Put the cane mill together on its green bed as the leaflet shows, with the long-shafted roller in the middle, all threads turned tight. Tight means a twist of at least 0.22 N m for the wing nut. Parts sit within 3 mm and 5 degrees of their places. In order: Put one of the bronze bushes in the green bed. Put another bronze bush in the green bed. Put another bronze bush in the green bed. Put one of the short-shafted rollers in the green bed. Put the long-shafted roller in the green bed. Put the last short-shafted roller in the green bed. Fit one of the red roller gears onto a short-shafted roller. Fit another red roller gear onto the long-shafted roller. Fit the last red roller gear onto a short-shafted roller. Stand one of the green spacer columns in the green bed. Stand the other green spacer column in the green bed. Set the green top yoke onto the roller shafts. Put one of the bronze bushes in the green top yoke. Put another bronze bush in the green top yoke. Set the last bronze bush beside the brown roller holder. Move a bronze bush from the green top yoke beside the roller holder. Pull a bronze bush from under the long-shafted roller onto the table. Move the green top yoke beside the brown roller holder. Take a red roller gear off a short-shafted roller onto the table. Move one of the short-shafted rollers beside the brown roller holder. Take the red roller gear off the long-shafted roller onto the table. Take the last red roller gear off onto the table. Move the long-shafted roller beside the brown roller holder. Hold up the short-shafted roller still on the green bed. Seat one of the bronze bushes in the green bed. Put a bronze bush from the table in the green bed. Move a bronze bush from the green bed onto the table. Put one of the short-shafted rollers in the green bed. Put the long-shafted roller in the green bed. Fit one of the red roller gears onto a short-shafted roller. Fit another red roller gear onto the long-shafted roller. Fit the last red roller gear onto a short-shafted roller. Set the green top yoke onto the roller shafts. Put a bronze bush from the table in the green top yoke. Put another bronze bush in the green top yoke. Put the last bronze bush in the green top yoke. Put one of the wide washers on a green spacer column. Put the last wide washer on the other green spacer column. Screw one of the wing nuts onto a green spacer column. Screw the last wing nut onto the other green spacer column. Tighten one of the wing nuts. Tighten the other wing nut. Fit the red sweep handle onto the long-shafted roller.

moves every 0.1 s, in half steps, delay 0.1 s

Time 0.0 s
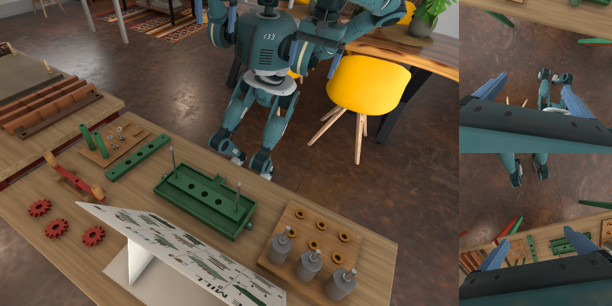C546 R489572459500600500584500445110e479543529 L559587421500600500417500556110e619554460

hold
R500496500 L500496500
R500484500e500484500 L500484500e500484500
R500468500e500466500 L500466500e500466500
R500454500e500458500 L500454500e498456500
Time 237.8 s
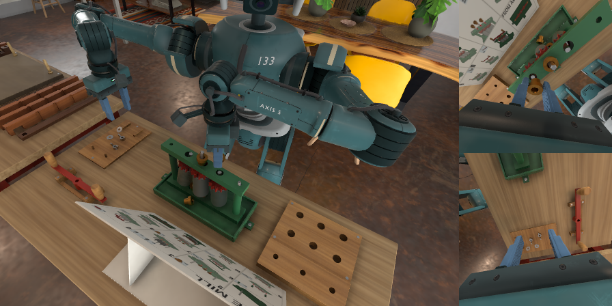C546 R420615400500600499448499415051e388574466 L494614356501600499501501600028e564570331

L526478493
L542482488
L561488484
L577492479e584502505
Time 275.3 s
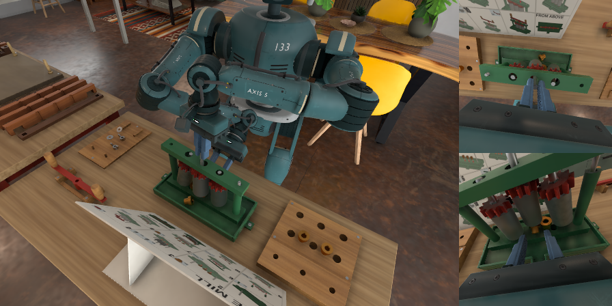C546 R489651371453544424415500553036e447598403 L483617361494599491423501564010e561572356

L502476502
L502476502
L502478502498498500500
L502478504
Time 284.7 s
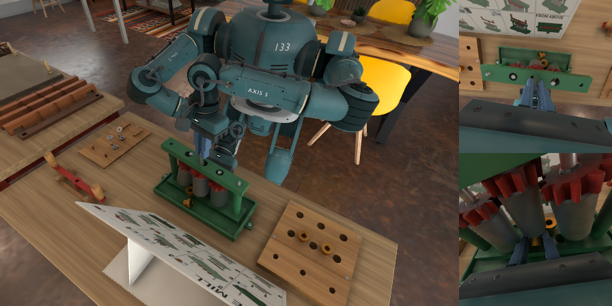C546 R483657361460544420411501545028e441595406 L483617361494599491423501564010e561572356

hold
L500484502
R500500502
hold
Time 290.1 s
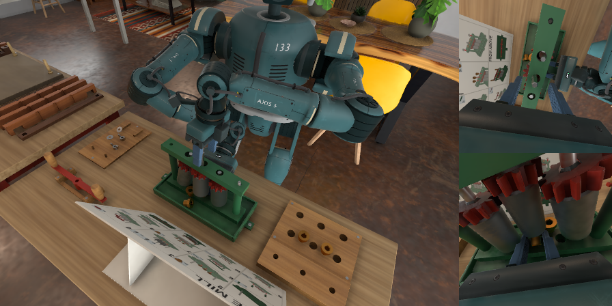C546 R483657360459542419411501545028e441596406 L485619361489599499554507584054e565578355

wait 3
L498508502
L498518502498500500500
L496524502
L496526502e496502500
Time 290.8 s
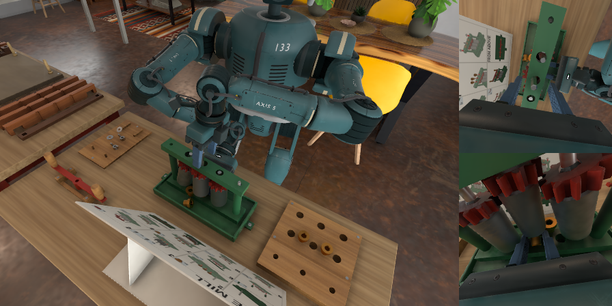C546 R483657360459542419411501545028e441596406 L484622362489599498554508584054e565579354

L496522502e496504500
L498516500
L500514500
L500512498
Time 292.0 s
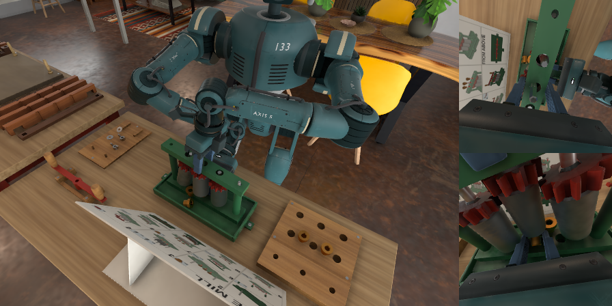C546 R483657360459542419411501545028e441596406 L484628362489599498554508584040e565582354

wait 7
L500498500500500498500
hold
hold
L500496500500500498500
L500496500502500496500
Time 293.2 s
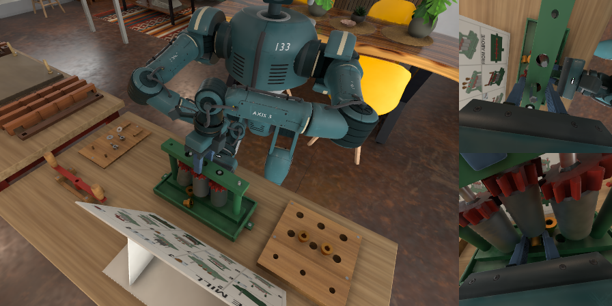C546 R483657360459542419411501545028e441596406 L484628362489599498554508584040e564582354

L500494502502500496500
hold
L498494502502500496500
L498492500
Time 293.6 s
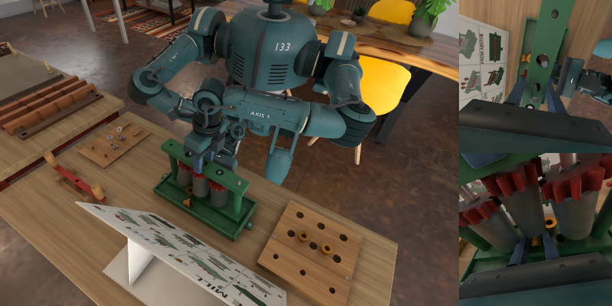C546 R483657360459542419411501545028e441596406 L484628362491600499554506584040e563582355

L498492500502500498500
L500490502
L500490502500498498500
hold
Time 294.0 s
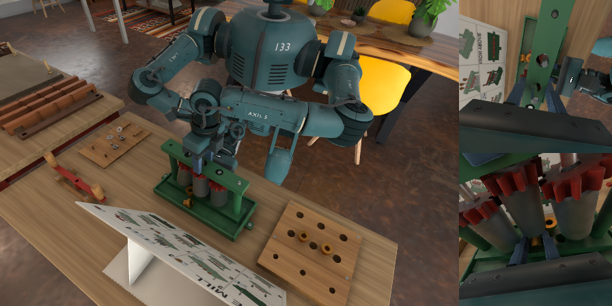C546 R483657360459542419411501545028e441596406 L484628362494600500554503584040e562581355

L498490500502500498500
hold
L500490500
hold
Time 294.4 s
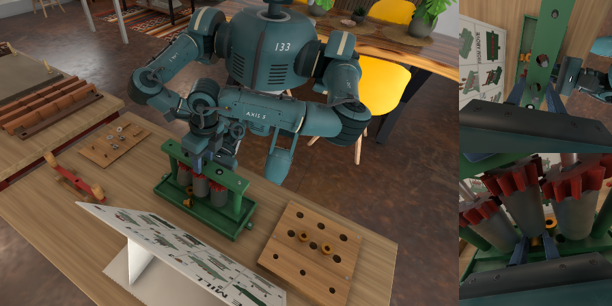C546 R483657360459542419411501545028e441596406 L484628362496600501554501584040e561581355

hold
hold
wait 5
L498490502500498498500
hold
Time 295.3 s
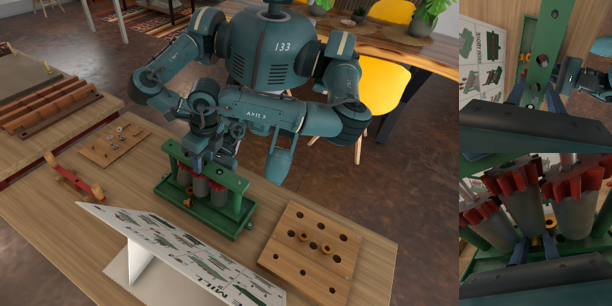C546 R483657360459542419411501545028e441596406 L484627362496600501554501584040e561581355

L498488502
R500500504502500500500 L500488500498500498500
L500488500
R500498504 L500490502500498498500
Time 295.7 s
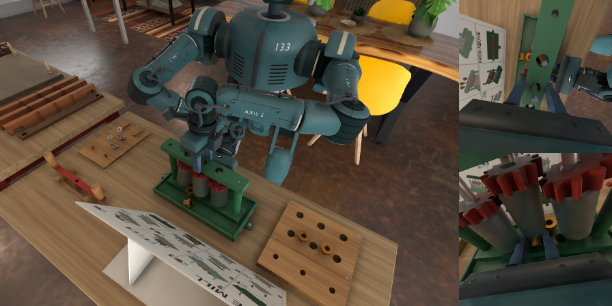C546 R483657360460543419411501545028e441596406 L483627362498600501554501584040e560580356

R500496502 L500488502500498498500
R500492502
R500490502 L498488502
R500488502
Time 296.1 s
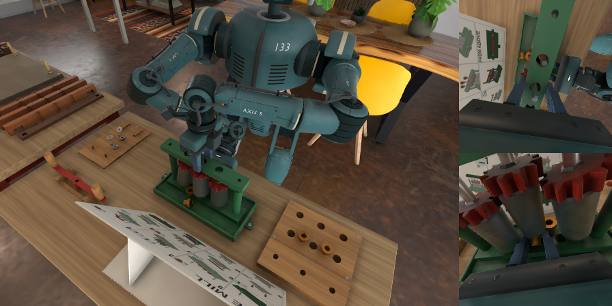C546 R483657360460544420411500545028e441595406 L484626362499600501554500584040e559580356

R500486502 L500490502500498500500
R500482502
R500480502
hold
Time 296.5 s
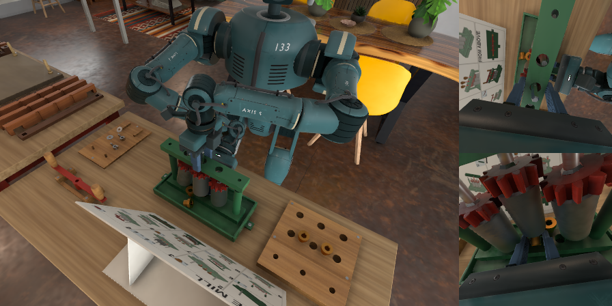C546 R483657361460545420411500545028e441595406 L483626362499600501554500584040e559580356

R502482498
hold
hold
R502486502
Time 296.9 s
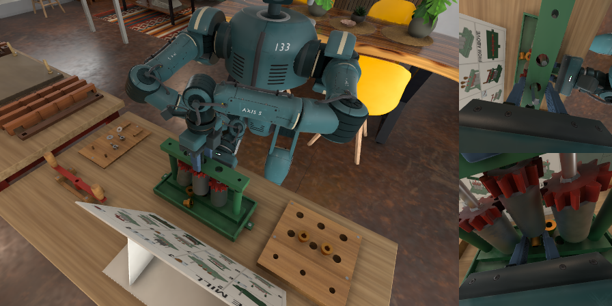C546 R483656361460544420411500545028e440594406 L483626362499600501554500584040e559580356

hold
hold
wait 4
R502492504 L500496502
R504494506
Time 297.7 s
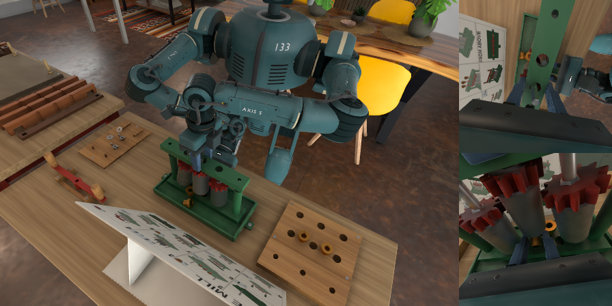C546 R483655361460545420411500545028e440594406 L483625362499600501554500584040e559579356

L500498502
R504494506
R506494506
R506494506 L500496500
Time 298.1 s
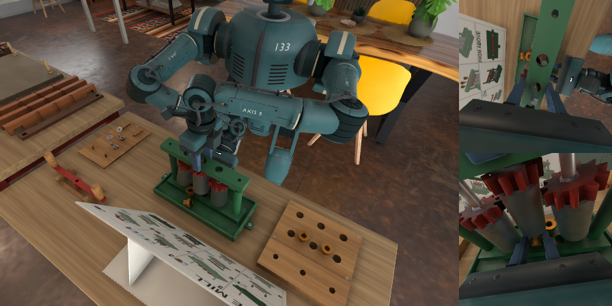C546 R484655361460545420411500545028e441594406 L483626362499600501554500584040e559580356

R504494506
R504492506
R506492508 L500494502
hold
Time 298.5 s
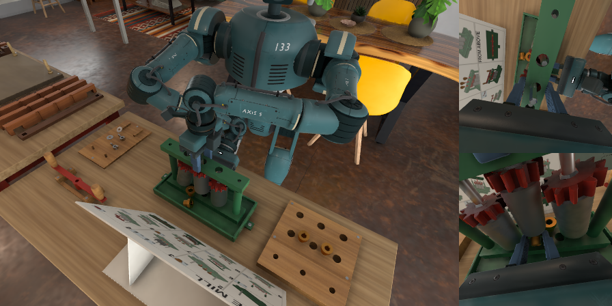C546 R485656362460544420411500545028e441595406 L483626362499600501554500584040e559580356

R504492506
R504492506
R504492506
R504494504
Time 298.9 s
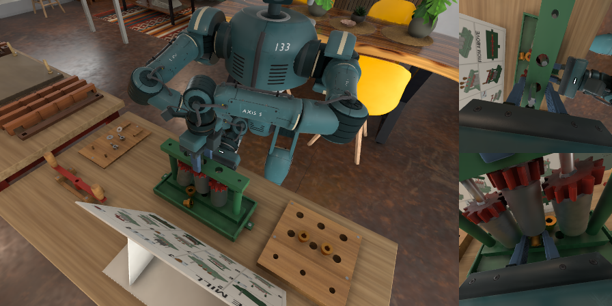C546 R486655363460544420411500545028e442595406 L483626362499600501554500584040e559580356

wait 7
R500492502
L500494502
L500496502
R500492502496500502500 L500498502
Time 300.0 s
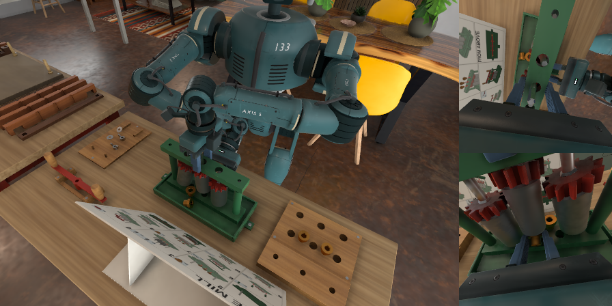C546 R486655363460544420411500545028e442596405 L483626362499600501554500584040e559580356

L500500502
L500502502
L500502502
L500504502
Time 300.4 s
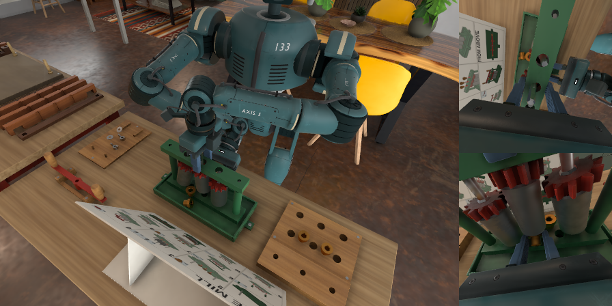C546 R486656364460544420411500545028e442596405 L483627362500600500554500584040e559580356

hold
L500506500
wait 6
L500506502500500500513
hold
hold
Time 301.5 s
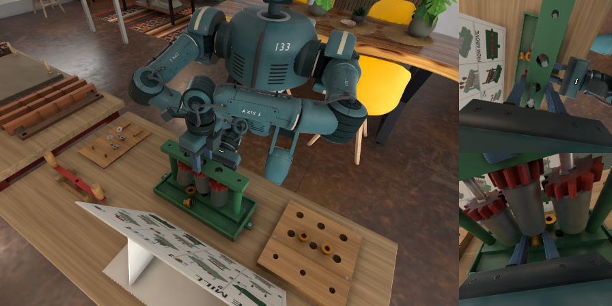C546 R486656364460545420411500545028e442596405 L483627362500600500554500584043e559580356

hold
L502496500
L500488500
L500478500500496500475
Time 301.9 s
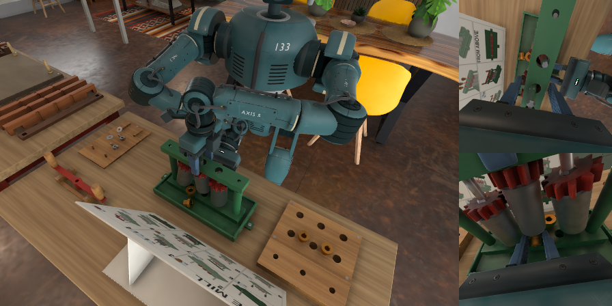C546 R486656364460544420411500545028e442596405 L483627362500600500554500584053e559581356

L500472502500492500500
L500474502500484500500
L498480500500474500500
L498484498500468498500
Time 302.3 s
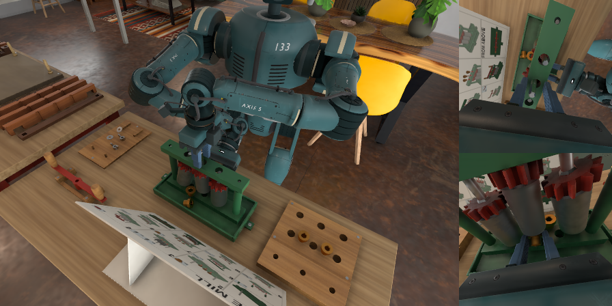C546 R486656364460544420411500545028e442596405 L483622362500600501546500589028e558578356

L498486498500466498500e492482504
L498486498500468498500
L500488500502472498500
L500490500502476498500
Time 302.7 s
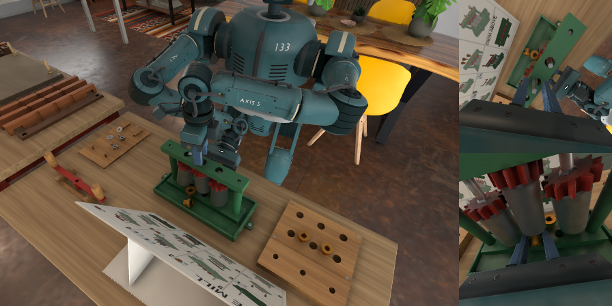C546 R486656364460544420411500545028e442596405 L482619361501600501523499597028e557575357

L500492500500484500500
L500494500500492500500
hold
L500500502
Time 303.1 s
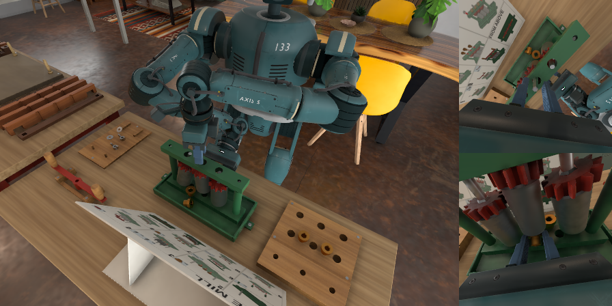C546 R486656364460544420411500545028e442596405 L482618360501600502513498599028e557575358

hold
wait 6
L502498504
hold
hold
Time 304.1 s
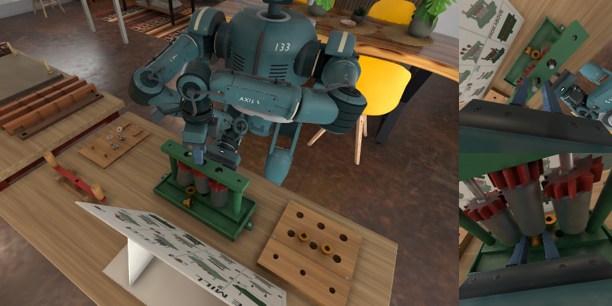C546 R486656364460544420411500545028e442596405 L482618361501600502513498599028e556575358

hold
hold
L502498500498500500472
hold
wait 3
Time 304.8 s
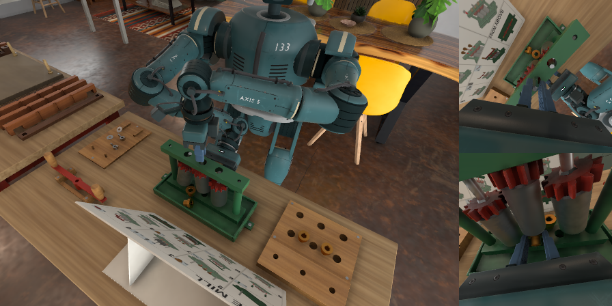C546 R486656364460545420411500545028e442596405 L483618361501600501513499599010e557574357

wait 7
L500496502
hold
hold
L502494504
hold
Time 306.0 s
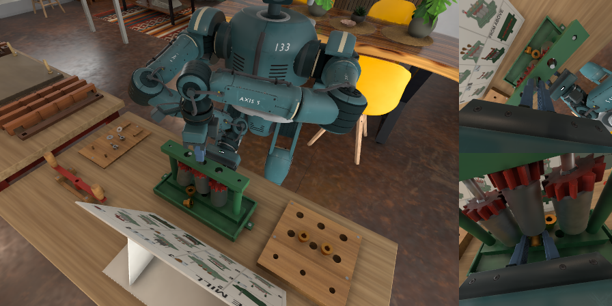C546 R486656363460545420411500545028e442596405 L483618361502600502513498599010e557575358

hold
L502494504498500502500
L502492504
hold
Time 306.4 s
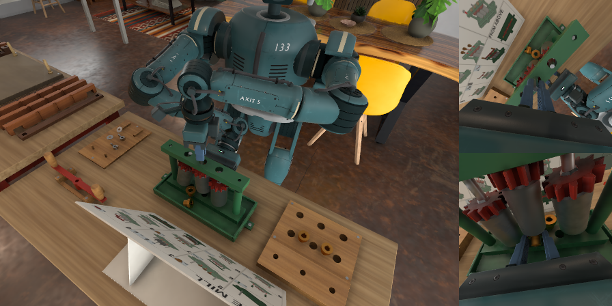C546 R486656363460544420411500545028e442596405 L483618361501600501513499599010e557575357

L502490504498500500500
L502490504496500502500
R502492504 L502490504
L504488506
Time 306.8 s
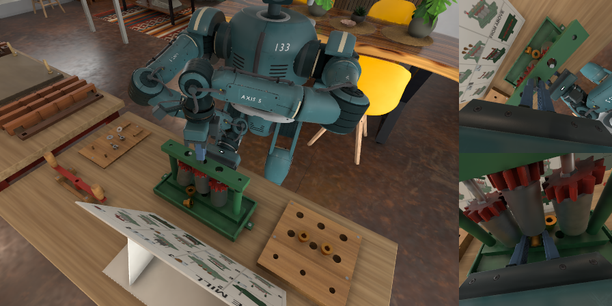C546 R486656363460544420411500545028e442596405 L483618361500600500513500599010e558574357

hold
L502488502498500502500
hold
L500488504496500500500
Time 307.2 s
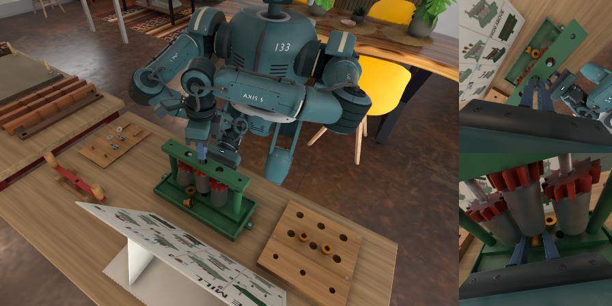C546 R486655363460544419411500545028e442596405 L483617362499600499513501599010e558574357

hold
L500488502
hold
hold
hold
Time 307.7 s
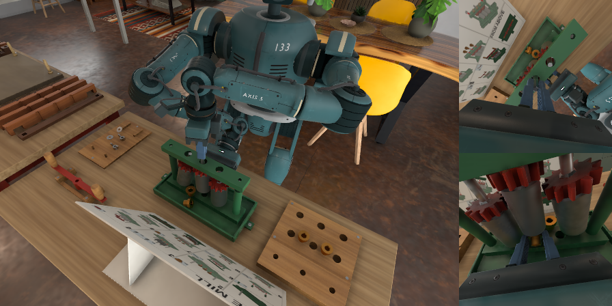C546 R486655363460543419411500545028e442596405 L483617362500600499513501599010e558574357

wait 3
L502486502
R502498502
R502500504
R500502504 L500484502
R502504506
R504504506 L500484502
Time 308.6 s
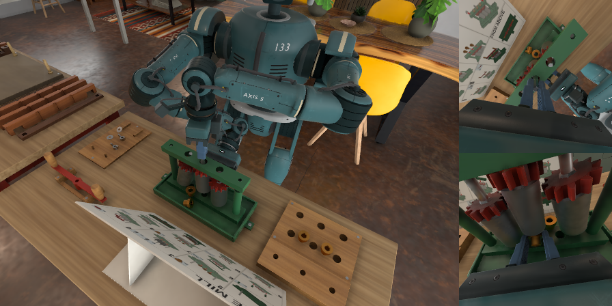C546 R486655363459543419411500545028e443596405 L484617362499600498513502599010e559574357

R504500508
R504498510
R506498512
R506498512
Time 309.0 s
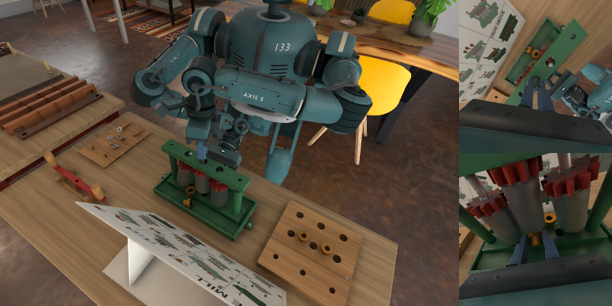C546 R487656365460543419411500545028e443597405 L483617362499600498513502599010e559574357

R506498512
R506498512
R506498510
R506498510
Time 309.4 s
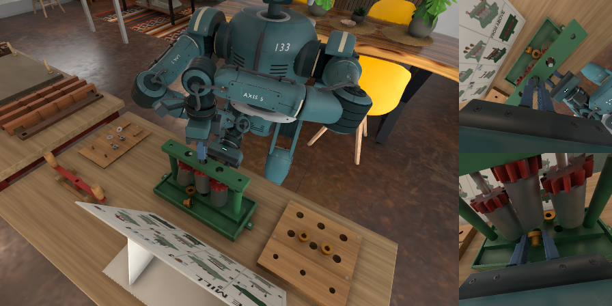C546 R488656367460543419411500545028e444598405 L483617362499600498513502599010e559574357

R506498512
R506496512
R506496510
R506494510
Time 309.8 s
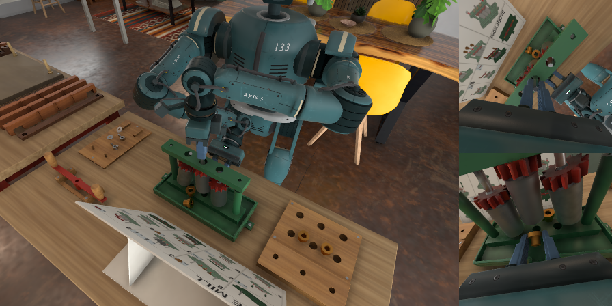C546 R489656369460543419411500545028e445598404 L483617362499600498513502599010e559574357

R506494510
R506496510
R504496508
R502496506
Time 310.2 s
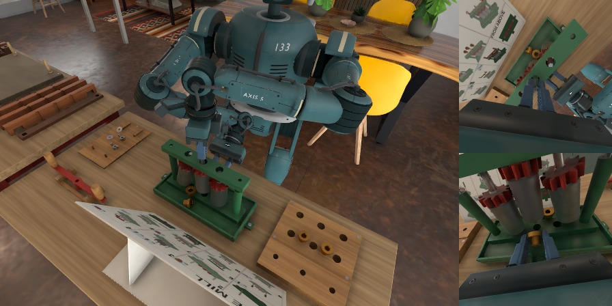C546 R490655371459543419411500545028e446599404 L483617362499600498513502599010e559574357

hold
hold
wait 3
L500486502500494500500
L500486502500488500500
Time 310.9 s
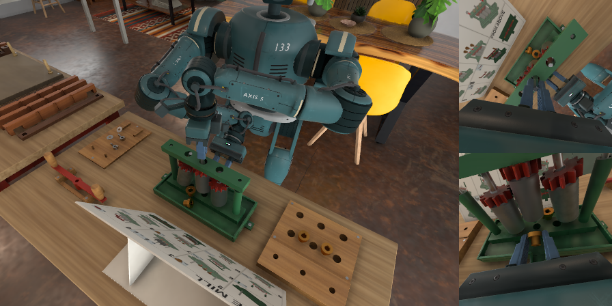C546 R491655371459543419411500545028e446599404 L483617362499600498513502599010e559574357

L500488504498484500500
L502488504498482500500
L502488504500482500500
L502488502500480500500
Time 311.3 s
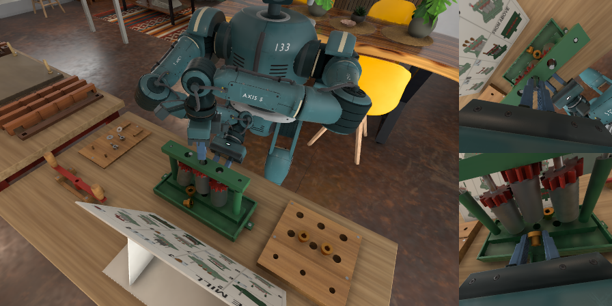C546 R491655371459543419411500545028e446599404 L483618362499600497503503600010e558574357

L500490502500480500500
L500492504500482502500
L500490502500484502500
L500488502500488502500
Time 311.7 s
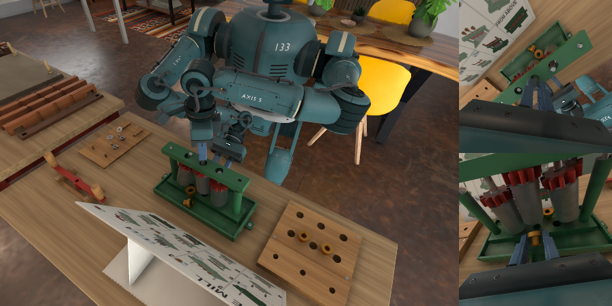C546 R491655371459543419411500545028e446599404 L484619362500600497488503599010e558575357

hold
hold
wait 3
L500484502
L500486502
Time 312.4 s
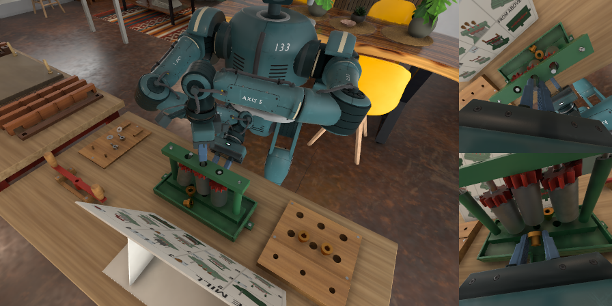C546 R491655371459543419411500545028e446599404 L484620362500600498483502599010e558575357

L500488502500504500500
L500488502500506500500
L500488504500510500500
L500488502498512500500
